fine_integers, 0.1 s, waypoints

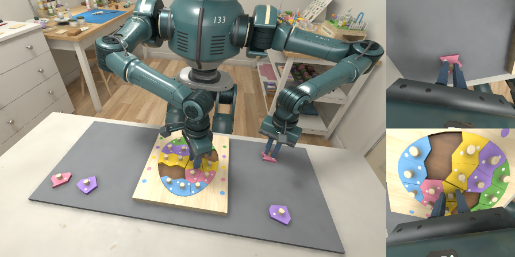R 473 57 45, -1 0 -100, -84 -55 1, 24. L 369 299 34, 0 -1 -100, -41 -91 1, 12. Base. Camera 885 113 529, -75 -12 -65, -19 98 4
47314,5655,4490,27579,-14898,-163,2444,36868,29932,3425,30653,-6621,-18,1247,0,0,0

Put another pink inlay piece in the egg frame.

47336,5589,5489,27569,-14924,-152,2444,36868,29935,4924,30721,-6438,-39,46,27,-21,-4
